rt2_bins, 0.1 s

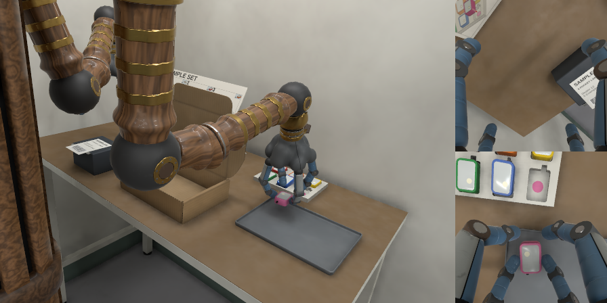R 590 -224 861, 25 2 -97, -60 -78 -17, 56, tips 0 -37 179, 36 0 178, -1 39 180, -41 1 180. L 476 440 967, 0 0 -100, 0 -100 0, 195, tips 0 110 179, 110 0 179, 0 -110 179, -110 0 179. Base. Camera -220 -588 1319, 75 54 -38, 61 -78 9

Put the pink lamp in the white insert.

0 130 128 129 124 130 143 186 128 128 128 128 128 128 128 127 127 128 128 128 128 128 128 128 128 128 0 128 128 128 128 128 128 128 128 128 128 128 128 128 128 128
